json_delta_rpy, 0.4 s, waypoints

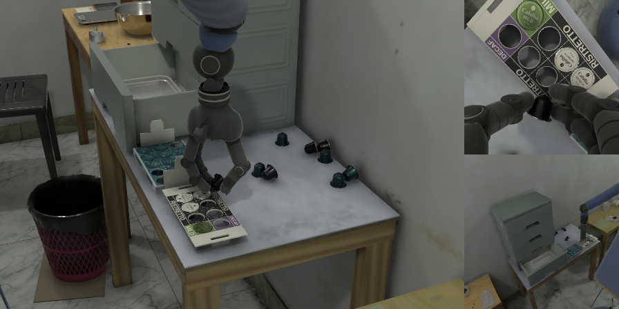R 654 -323 53, 1 0 -100, -67 75 0, 19, tips 0 -21 176, 15 18 177, -15 22 178. Base. Camera 224 -1342 695, 37 81 -46, 91 -42 0

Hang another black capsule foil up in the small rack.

{"arm": {"position": {"x": -24.2, "y": -13.8, "z": -5.2}, "rotation": {"roll": 0.1, "pitch": 0.6, "yaw": 3.6}, "grip": 0.02, "thumb": {"thumb_x": 0.0, "thumb_y": 3.0, "thumb_z": -1.0}, "index": {"index_x": 0.0, "index_y": 0.2, "index_z": 0.0}, "middle": {"middle_x": 0.0, "middle_y": -4.4, "middle_z": -1.3}}, "base": {"forward": -0.1, "left": 0.0, "turn_left": 0.0}}
